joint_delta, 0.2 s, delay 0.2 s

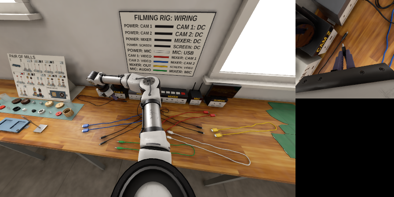R joints -1 97 -99 78 81 -94 123, 766 324 933, 25 -25 -93, -70 -71 0, 10. Torso joints 666. Base. Camera 251 10 1461, 71 8 -70, 12 -99 0

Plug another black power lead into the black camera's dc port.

R517509499553475571316490 T499 B500500500
